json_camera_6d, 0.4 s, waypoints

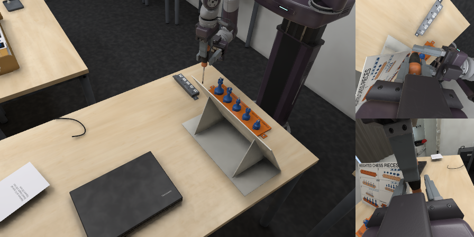R 114 -251 1147, -55 68 -49, -84 -41 36, 49. L 114 -275 1118, 0 66 75, 56 -62 55, 29. Base. Camera 942, 0 -67 -75
{"right": {"position": [0.114, -0.251, 1.147], "rotation": [-0.048, -0.606, -0.794, -0.835, -0.411, 0.365], "gripper": 0.049}, "left": {"position": [0.114, -0.275, 1.118], "rotation": [-0.831, -0.413, 0.372, 0.556, -0.623, 0.550], "gripper": 0.029}, "base": [0.000, 0.000, 0.000]}

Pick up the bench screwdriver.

{"right": {"position": [0.122, -0.261, 1.154], "rotation": [-0.047, -0.608, -0.793, -0.835, -0.411, 0.365], "gripper": 0.050}, "left": {"position": [0.115, -0.275, 1.118], "rotation": [-0.836, -0.407, 0.368, 0.549, -0.626, 0.554], "gripper": 0.027}, "base": [0.000, 0.000, 0.000]}
